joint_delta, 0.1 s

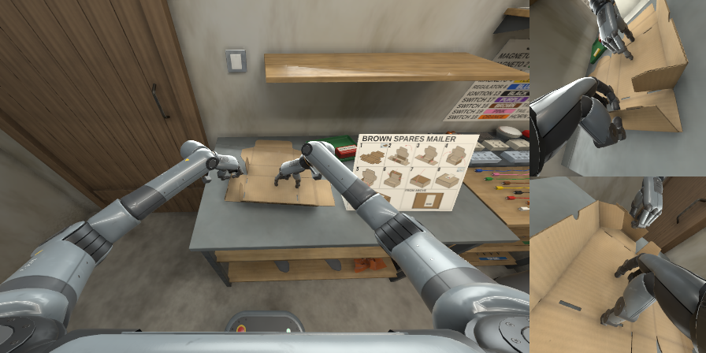R joints 41 27 -33 71 73 -68 -53, 631 -97 817, 2 3 -100, 21 98 3, 51, tips 17 -1 124, 28 90 125, 6 44 74, -13 41 66. L joints 36 43 -41 92 63 -54 -28, 636 144 854, 17 7 -98, -46 89 -2, 2, tips 17 -30 105, 25 -53 104, 6 -44 68, -13 -40 60. Torso joints 669. Base. Head 0 48. Camera 122 1 1423, 67 0 -74, 0 -100 0

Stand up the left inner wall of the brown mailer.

R500486493460503513471504t499499500i501505500m500500500r500500499 L540499458483507465400499t501499500i500499501m500500497r500499497 T499 B500500500
